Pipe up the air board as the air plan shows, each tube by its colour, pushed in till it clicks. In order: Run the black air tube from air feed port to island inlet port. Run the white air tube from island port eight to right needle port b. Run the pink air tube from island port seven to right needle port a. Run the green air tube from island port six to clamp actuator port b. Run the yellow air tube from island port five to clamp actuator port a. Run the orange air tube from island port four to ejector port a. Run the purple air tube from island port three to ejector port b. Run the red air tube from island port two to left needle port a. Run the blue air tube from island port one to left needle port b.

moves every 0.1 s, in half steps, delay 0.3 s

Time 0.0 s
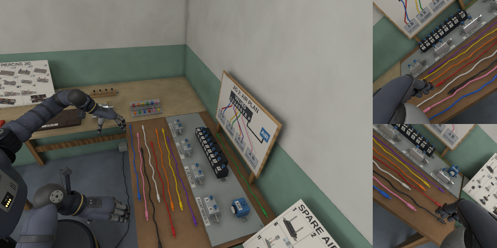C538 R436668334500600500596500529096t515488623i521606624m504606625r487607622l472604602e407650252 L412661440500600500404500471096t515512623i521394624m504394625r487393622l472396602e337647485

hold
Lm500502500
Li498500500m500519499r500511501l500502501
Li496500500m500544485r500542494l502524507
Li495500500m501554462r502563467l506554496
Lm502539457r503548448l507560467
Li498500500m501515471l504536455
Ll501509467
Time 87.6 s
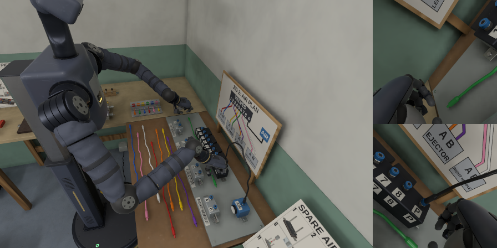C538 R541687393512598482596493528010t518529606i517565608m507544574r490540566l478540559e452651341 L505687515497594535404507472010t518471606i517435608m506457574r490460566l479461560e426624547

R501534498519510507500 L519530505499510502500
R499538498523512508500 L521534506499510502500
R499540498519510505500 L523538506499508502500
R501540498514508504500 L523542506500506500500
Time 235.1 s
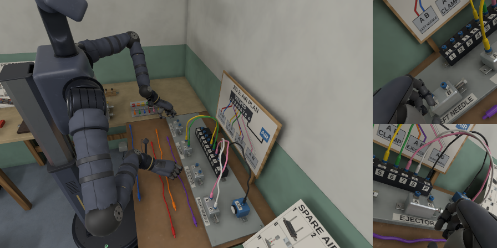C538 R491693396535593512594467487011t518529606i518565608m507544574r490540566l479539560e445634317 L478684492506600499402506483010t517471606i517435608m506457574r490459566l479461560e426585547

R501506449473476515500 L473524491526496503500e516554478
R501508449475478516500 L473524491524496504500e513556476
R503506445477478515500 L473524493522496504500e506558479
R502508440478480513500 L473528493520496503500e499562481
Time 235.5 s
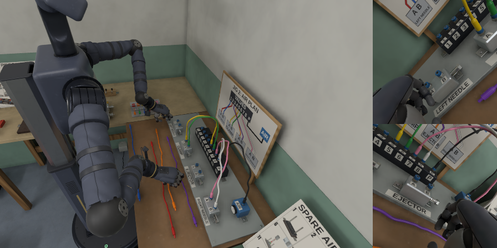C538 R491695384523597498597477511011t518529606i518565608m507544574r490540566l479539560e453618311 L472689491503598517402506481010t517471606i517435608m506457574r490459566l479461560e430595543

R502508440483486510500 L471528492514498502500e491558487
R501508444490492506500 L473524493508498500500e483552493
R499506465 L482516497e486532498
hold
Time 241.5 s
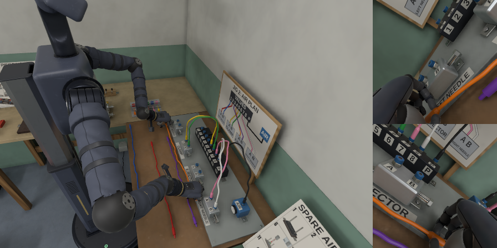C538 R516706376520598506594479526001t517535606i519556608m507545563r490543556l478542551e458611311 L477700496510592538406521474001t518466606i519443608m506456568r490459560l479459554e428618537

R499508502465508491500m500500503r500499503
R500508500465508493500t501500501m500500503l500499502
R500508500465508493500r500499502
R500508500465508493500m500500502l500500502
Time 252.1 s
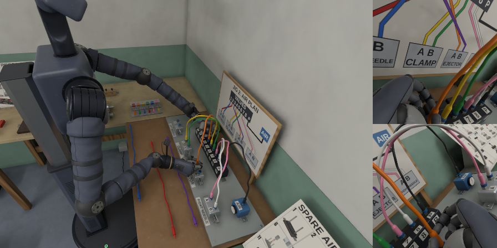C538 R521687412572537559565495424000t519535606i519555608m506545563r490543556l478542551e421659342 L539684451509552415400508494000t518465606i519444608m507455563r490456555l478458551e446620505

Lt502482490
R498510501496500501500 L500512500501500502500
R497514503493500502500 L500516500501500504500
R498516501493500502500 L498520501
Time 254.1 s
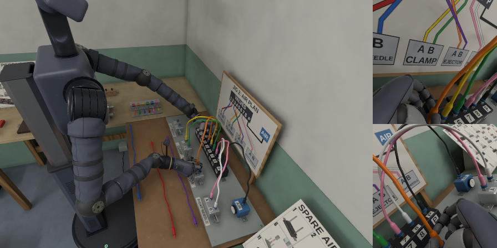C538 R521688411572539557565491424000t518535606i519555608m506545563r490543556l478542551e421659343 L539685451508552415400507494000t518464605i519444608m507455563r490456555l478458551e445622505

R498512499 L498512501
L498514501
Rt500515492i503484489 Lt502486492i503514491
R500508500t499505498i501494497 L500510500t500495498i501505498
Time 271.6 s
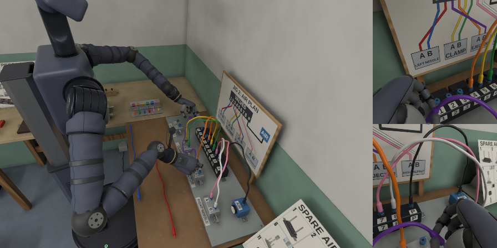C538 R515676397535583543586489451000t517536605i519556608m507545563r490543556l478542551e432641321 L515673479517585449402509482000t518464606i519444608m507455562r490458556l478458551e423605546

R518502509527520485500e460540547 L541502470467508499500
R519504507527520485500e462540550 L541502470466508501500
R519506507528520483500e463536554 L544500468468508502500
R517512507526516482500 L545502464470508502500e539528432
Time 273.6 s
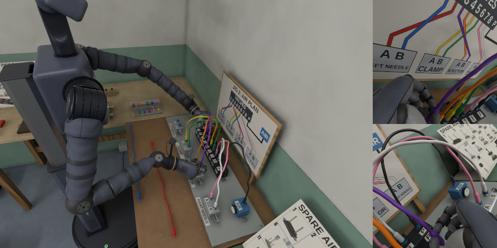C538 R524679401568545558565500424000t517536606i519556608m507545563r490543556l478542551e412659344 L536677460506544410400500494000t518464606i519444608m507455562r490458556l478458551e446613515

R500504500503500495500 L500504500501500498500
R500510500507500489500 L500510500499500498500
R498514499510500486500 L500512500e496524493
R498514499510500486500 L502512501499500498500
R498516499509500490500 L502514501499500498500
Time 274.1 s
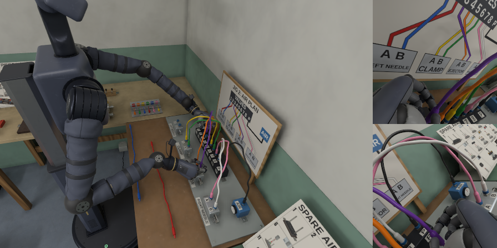C538 R524680401569542559565500424000t517536606i519556608m507545563r490543556l478542551e411659345 L536677460506544410400501494000t518464606i519444608m507455562r490458556l478458551e446613514

R498518499506500493500 L500516500499500498500
R498516499 L500516500
R500514500 L500514500e495520488
R500512500 L500512500e495520488
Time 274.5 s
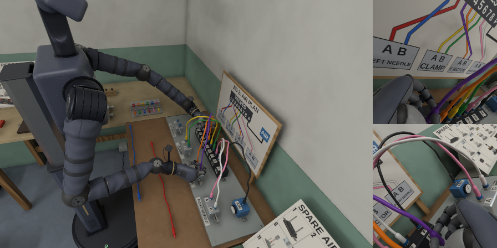C538 R524683401572532561565500424000t518536606i519556608m507545563r490543556l478542551e405661352 L537680460506543410400502494000t518464606i519444608m507455562r490458556l478458551e445618512

R500512500 L500512500502500501500e496514493
R498514499499500502500 L498514501514500502500e499494510
R498514499 L498516501526500503500e502476521
R500514500 L499512502520500501500
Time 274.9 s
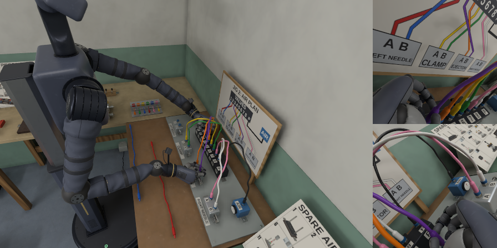C538 R524685401572531562565500424000t518536605i519556608m507545563r490543556l478542551e403662355 L537683460507543410400503494000t518464606i519444608m507455562r490458556l478458551e444622509

hold
hold
hold
R498512501498500499500 L498514506501500498500
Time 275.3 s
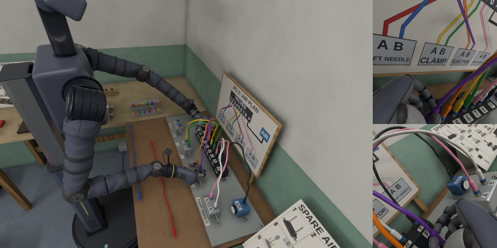C538 R524687401572531562565500424000t519536605i519556608m507545563r490543556l478542551e403662356 L537684459506553416400503494000t518464606i519444608m507455562r490458556l478458551e444619512

R498516501495500497500 L496516507499500496500
R498520501 L496520507t502482491i504519486r500499500
R498522501 L497524505
R498524501 L497526505
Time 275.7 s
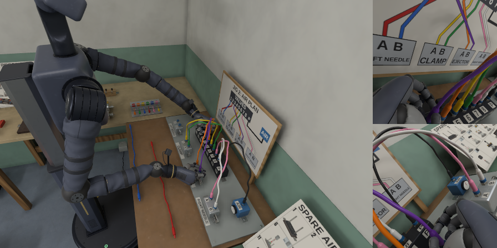C538 R524687401573531561565498424000t519536605i519556608m507545563r490543556l478542551e403662357 L537684459507553415400504494000t519464605i519444608m507455562r490458556l478458551e444619512

R498526501 L497528505t501482489i504519487
Rt501518489
L494526507
hold
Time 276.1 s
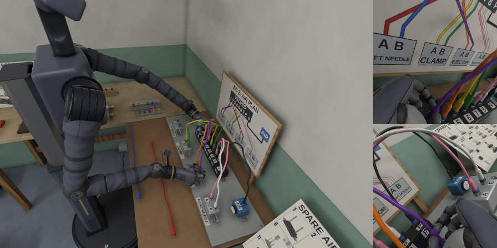C538 R524688401573531561565496424000t520536605i518556608m507545563r490543556l478542551e402663360 L537685459508552415400506494000t519464605i519444608m507455562r490457556l478458551e444621511

hold
hold
R498506501500500500500e497500497 L499506504497500503500
R498496499499500498500 L501496502493500502500
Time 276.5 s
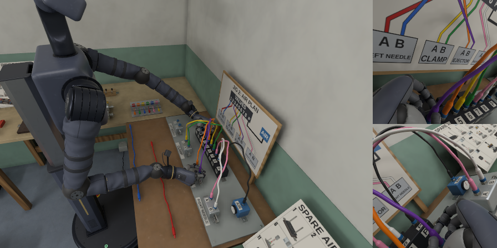C538 R524688401573531561565496424000t520536605i518556608m507545563r490543556l478542551e402663360 L536686460508552415400506494000t519464605i519444608m507455562r490457556l478458551e444621510

R498494499499500498500 L501494502
hold
hold
hold
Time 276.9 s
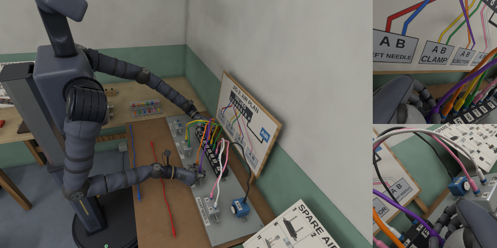C538 R524688401573531561565495424000t519536605i518556608m507545563r490543556l478542551e401663359 L537686460507551414400504495000t518464605i519444608m507455562r490457556l478458551e444622511

R498506499 L498506501
R498512499 L498514501
R498514499 L498514501
Rt501514492i503485491 L498514501t501486492i503515491
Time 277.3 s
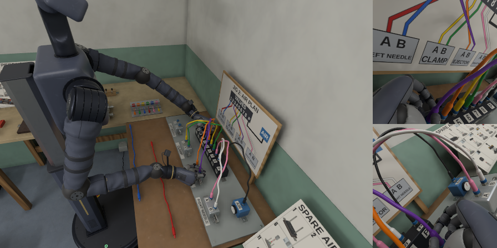C538 R524688401573530561565495424000t518536606i518556608m507545563r490543556l478542551e401663359 L537685460507550414400504494000t518464606i518444608m507455562r490457556l478458551e443621511

R498510499t500505497i501494497 L499510502t500495498i501506498
R498504499t499499500i500501500 L500504500t500501500i500499500
Rt499498500i499502500 Lt499502500i499498500
Rt500496502i500503500 Lt500503501i500497499
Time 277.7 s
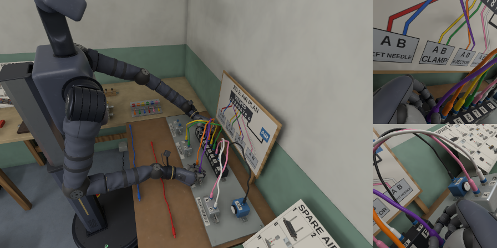C538 R524688401573530561565494424000t520536606i519556608m507545563r490543556l478542551e401663361 L537686460508549413400505494000t519464605i519444608m507455562r490457556l478458551e444622509

Rt500495501i500503499 Lt499505501i499496499m500500501
Rt499496500i499505499m500499505r500499502l500500503 Lt499505501i499494499m500501505r500500503l500500503
Rt499500499i500503499m500500506r500498506l500499503 Lt499501500i499497500m500502507r500502506l501502505
R498498499t499499500i500504500m500500506r500498506l501498506 L499498504t500501500i500497500m500501507r500501504l500501503
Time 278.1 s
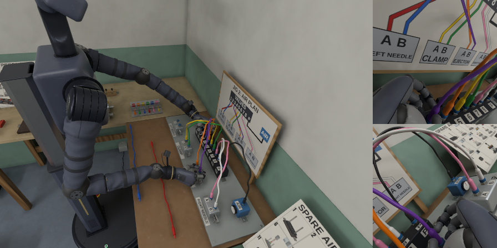C538 R524689401573530561565495424005t519532607i518560609m507545563r490543556l478542551e401663360 L537686460507550414400504494004t519468606i518441608m507455562r490457556l478458551e443622510

R488492491i500502500m500500506r500500502l500499503 L496486522m499500506r500502506l501502503
R473486478498498501500r500499503l500500503 L494472546502500501500t500501500m499499504r500501506l501502503
R459484466493496502500m500500503r500499503l500500502 L480456567510498501500r500502504
R451484460486494505500e465462437 L464450571518498503500m500500501r500500501l500500502
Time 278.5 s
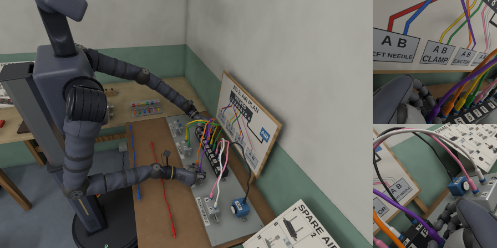C538 R524688401573530561565495424009t518530606i518564608m507544569r490541561l478540555e400663360 L537686460507550414400504494009t518470606i518436608m507457569r490458561l478460555e443622510

R452488464478490506500r500500502e481454418 L453456560524496504500m500500501
R459494468471486509500l501499501 L449468542530496504500
R470500467468484510500 L446480523530496504500
R476502467468484512500 L445488512529496506500
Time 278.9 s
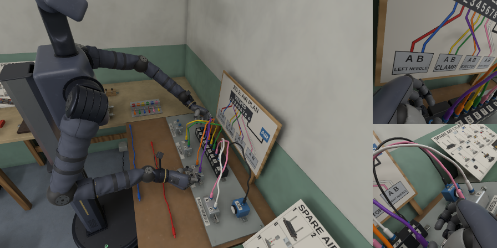C538 R514685393570537561568491427011t518529606i518565608m507544574r490540565l478540558e394657351 L531677474508558419400504493011t518471606i518435608m506457573r490460566l479461559e440611526

R480504468466484511500 L441496503528496505500
R482506466466484511500 L440498498528496503500
R483506462466484511500 L439502494530496504500
R486506461466484510500e541438434 L442504491529496506500
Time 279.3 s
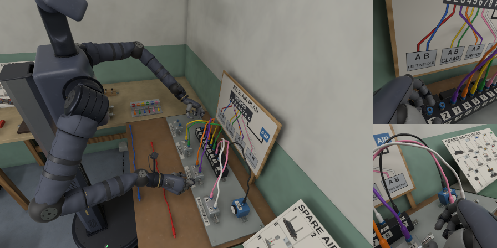C538 R508686386560556557577480439011t518529606i518565608m507544574r490540566l479539559e395646332 L519673480509575434401502489011t518471606i518435608m506456574r490460566l479461559e433596539

R487506463468484510500e524462463 L443508487528496505500e508460492
R490508462468486512500e545440448 L444510485528494503500
R487506463466486511500e563426443 L442510484528494503500e509486490
R489506464466484510500 L445512483529496506500e506506493
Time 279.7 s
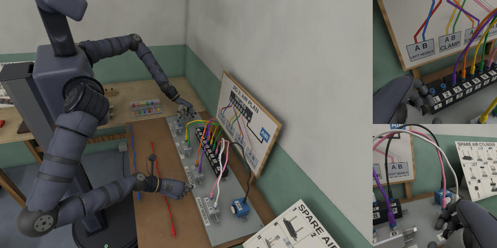C538 R504688378548574547585473455011t518529606i518565608m507544574r490540566l479539559e403633317 L506674479508587452401502486011t518471606i518435608m506456574r490460566l479461559e431587543

R490510462468484512500 L445518481529496506500e507526496
R490508462466484511500 L447520481528496505500e508534492
R489508464466484511500 L448522480528494505500
R489508464466484510500e533456484 L450522478530494504500
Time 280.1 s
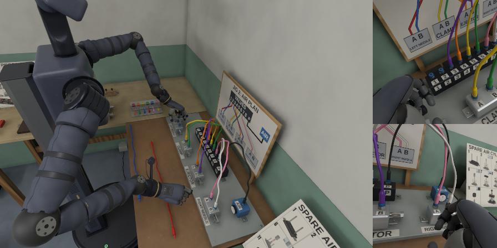C538 R501690369537587532592471472011t518529606i518565608m507544574r490540566l479539559e413620307 L494677476507596472402502482011t518471606i518435608m506456574r490460566l479461559e432584541

R490508462466486510500e502480494 L450524476530494504500
R490508462466486511500e470502502 L450524476528494503500e535536454
R488508461468484512500e459510506 L450526476528496503500e521560460
R487506463466484511500e465510507 L452526477530496504500e512578462
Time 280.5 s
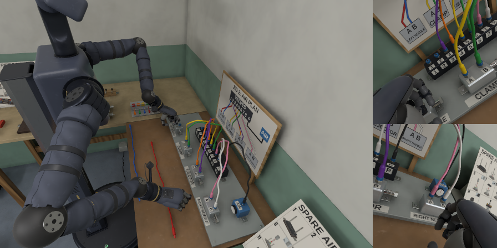C538 R498692360528595512596473491011t518529606i518565608m507544574r490540566l479539559e422609302 L483682472505600493402503479011t518471606i518435608m506456574r490460566l479461559e437590537

R489506464466484511500e474508505 L453528475530494504500e508586456
R492508462466484510500e480508505 L453530475528494503500e502588453
R491512458468486510500e480508505 L451532474526494505500e499584450
R487510457473488509500e471508507 L450530472524496504500
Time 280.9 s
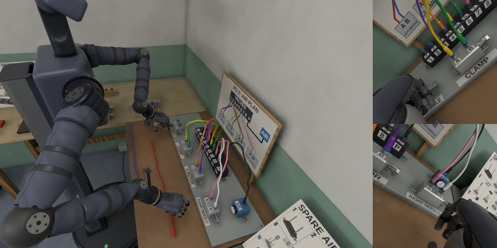C538 R495694351519598490598481508011t518529606i518565608m507544574r490540566l479539559e415609302 L472687468502599514403505476011t518471606i518435608m506456574r490460566l479461559e442601528

R486508459479490507500e460510510 L449530474518498503500
R487510463489494503500e459514514 L452528477510498501500
R494506478494498500500e473510509 L471518486
Re491504504
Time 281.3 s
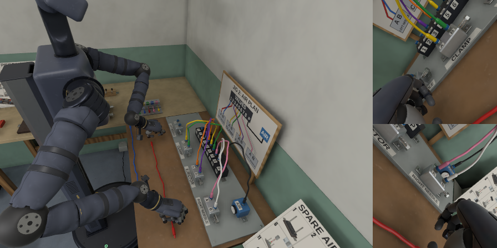C538 R494696343515595473598490519011t518529606i518565608m507544574r490540566l479539559e411611304 L463693463498595530404506473011t518471606i518435608m506456574r490460566l479461559e442618517

hold
hold
hold
hold
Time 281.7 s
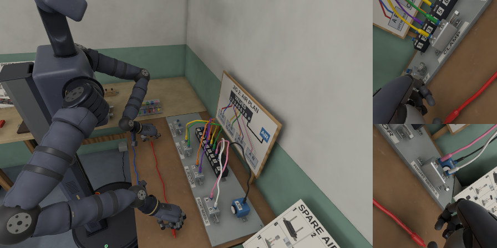C538 R492697337514594468597493523011t518529606i518565608m507544574r490540566l479539559e405613306 L456697460497594535404507473011t518471606i518435608m506456574r490460566l479461559e442623511

hold
R499498502
hold
hold
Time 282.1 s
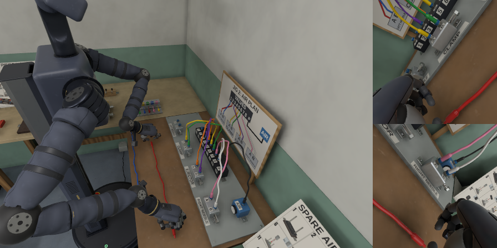C538 R492697337514594468597493523011t518529606i518565608m507544574r490540566l479539559e405613306 L457697460497594535404507473011t518471606i518435608m506456574r490460566l479461559e442623511

hold
R500520500501500502500e493522511 L498522499499500502500
R500542500501498504500e489540518 L501540498501498504500e482534497
R500546500 L501544498e470546502
R499540502 L500540500e470544504
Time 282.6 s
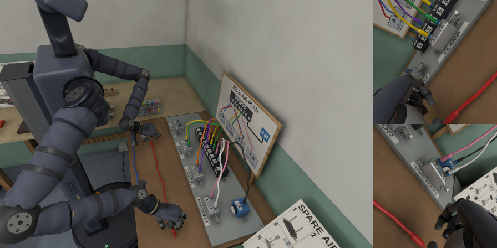C538 R492697337514594468597493523011t518529606i518565608m507544574r490540566l479539559e405613306 L457697460497594535404507473011t518471606i518435608m506456574r490460566l479461559e442623511

R499530502 L498532499e474534503
R500522500 L498522501e481524503
R500512500 L500510500
L500504500
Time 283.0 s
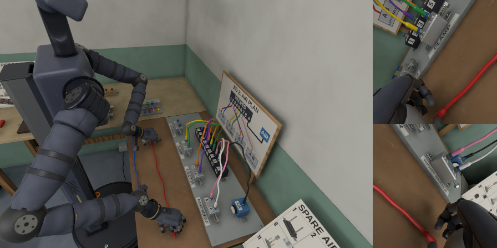C538 R492706337513594468597495523011t518529606i518565608m507544574r490540566l479539559e403621309 L457706460495594535404505472011t518471606i518435608m506456574r490460566l479461559e437631511

hold
Rt500504500i500496500 Lt500496500i500504500
Rt500505500i500495500 Lt500495500i500505500
Ri500495500 Li500505500
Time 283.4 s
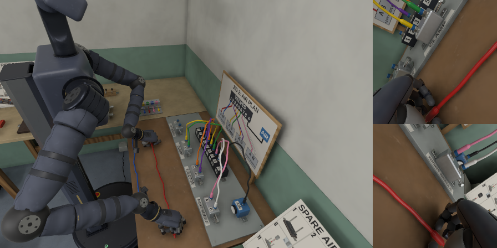C538 R492708338513594468597495523010t517529606i518565608m507544574r490540566l479539559e403623310 L456708460495594535404505472010t517471606i518435608m506456574r490460566l479461559e435634511

Ri501495500 Li501505500
Ri501495500 Li501505500
Rt500501500i500495500 Lt500499500i500505500
Rt501499499i500499499 Lt501501500i500501500
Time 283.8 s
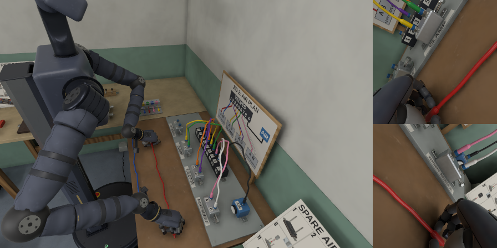C538 R492708338513594468597495523004t517533606i518561608m507544574r490540566l479539559e403623310 L456708460495594535404505472004t517467606i518439608m506456574r490460566l479461559e435634511

Rt501502498i501498498m500500499r500501498l500500499 Lt500499499i500501499
Rt501505497i501496497m500500497r500500497l500500497 Lt501496498i501503498m500500497r500500497l500499498
Rr500500497l501500497 Lt501495497i501505497l501500497
Rt500503499i500496499m500500497r500500497 Lt501496498m500500497r500500497l501499497
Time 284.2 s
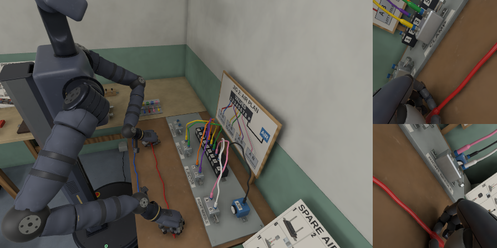C538 R492708338513594468597495523003t518533606i518557608m507544574r490540566l479539559e404623310 L457708460495594535404505472002t517467606i518442608m506456574r490460566l479461559e435634511

Rt500501500i500498500m500500497r500500497l501501498 Lt500497499i500504499m500500497r500500497l501499498
Rm500500497l500500498 Lt500499500i500502500m500500497l500500498
Rm500500497r500501498l500501498 Lm500500497r499500497l500500498
Lt500498499i501503499m500500497r499499498
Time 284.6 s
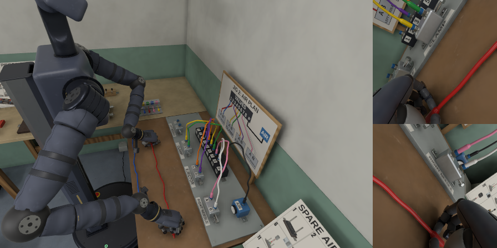C538 R492709338513594468597495523001t518535605i519557607m507544571r490540562l479539556e403623310 L456709460495594535404505472001t518465605i519443607m506456571r491460563l479461556e435634511

R500496500 L500498500t500497499i501504498l500499498
R502478501 L502478501m500499498r500499498
R507458504m500500501r500501500 L505456503m500499498
R517446523501500496500l500500501 L515442521501500498500t500499500i500503500m500500499r500499499
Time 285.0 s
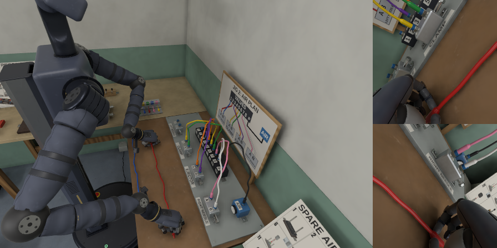C538 R492708338513594468597495523001t518535606i518557608m507544567r490541560l479540554e403623310 L456708460495594535404505472001t518465606i519443608m506456566r490459559l479460554e435634511

R529444545502498494500 L526440542502500494500m500500501r500500501l500500501
R542460567503498490500r499500501 L535450563503502490500i500503499m500501502r500500502e503448557
R550480582503498488500 L539466577503502488500t500498499m500500503l500500502e495446563
R553492589503498488500 L540478583504500486500e487452563
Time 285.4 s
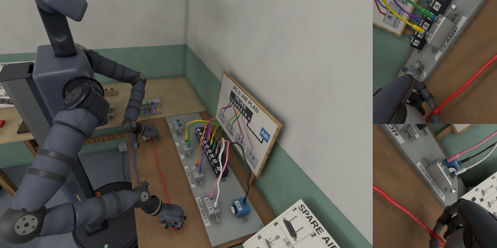C538 R494699341514594469597493523001t518534606i518557608m507544567r490541560l479540554e404619308 L459699463496594535404506472001t518466606i519443608m506456565r490458558l479459553e436631515

R551498586501496488500 L540484583504500486500e480458559
R550506582503496488500 L541492579503502488500e477464554
R546512577503498488500 L540504575503502490500e478470544
R537526556 L535524555502500494500
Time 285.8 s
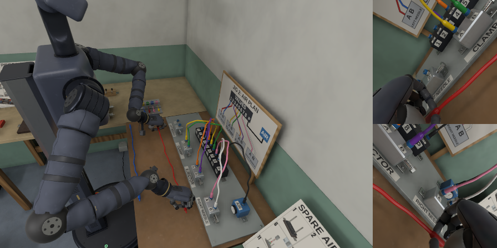C538 R505695359522593471596485525001t518534606i518557608m507544567r490541560l478540555e412630312 L467692479505593537405516473001t518466606i518443608m506456567r490458560l478459554e435620527

R526540534r500500499 L526538534
R515542514 L515542514
R507536504i501497498m500500499l500500499 L509534505t500497499
R502520501r500501499 L502520501t500498499
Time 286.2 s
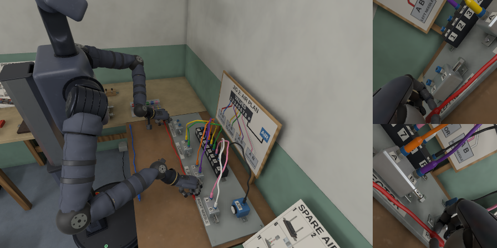C538 R514699373528592472594479526001t518534606i518557608m507544567r490541560l478540555e420644323 L475695493510592539406521474001t518466606i518443608m506456568r490458560l478459555e430614536

Rt499500500 L500506500
Ri500498499m500500501r500500501l501500500
hold
Rl501500501
